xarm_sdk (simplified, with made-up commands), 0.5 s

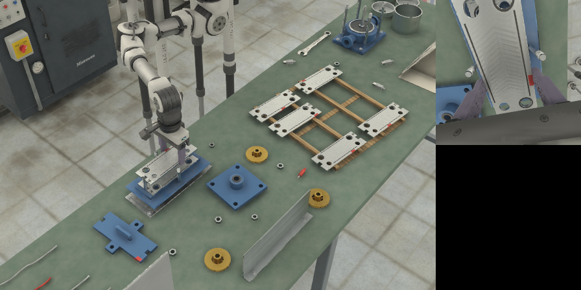R 668 -398 111, -1 -2 -100, -96 -28 2, 69. Base. Camera 1719 -847 1280, -61 36 -71, 52 85 -2
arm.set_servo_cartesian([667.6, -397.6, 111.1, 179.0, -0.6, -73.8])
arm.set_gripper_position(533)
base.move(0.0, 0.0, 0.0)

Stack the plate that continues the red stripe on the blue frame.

arm.set_servo_cartesian([667.6, -397.4, 67.9, 179.1, -0.6, -73.4])
arm.set_gripper_position(625)
